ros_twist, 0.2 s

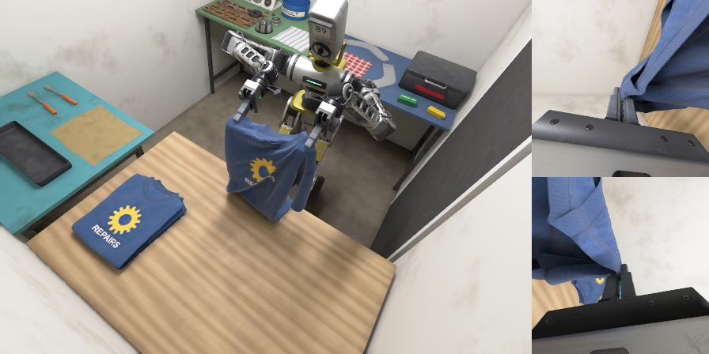R 638 -105 1196, 94 -4 -34, 34 -2 94, 5. L 659 151 1233, 94 -9 -34, -34 4 -94, 3. Base. Camera 1257 251 1841, -56 -21 -80, -45 89 8

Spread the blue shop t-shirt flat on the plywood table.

right_twist: {linear: {x: -0.063, y: -0.094, z: -0.001}, angular: {x: 0.00, y: -0.01, z: -0.15}}
right_gripper: {position: 0.006}
left_twist: {linear: {x: -0.026, y: -0.099, z: 0.002}, angular: {x: -0.01, y: 0.00, z: -0.15}}
left_gripper: {position: 0.000}
cmd_vel: {linear: {x: 0.044, y: 0.005}, angular: {z: 0.16}}
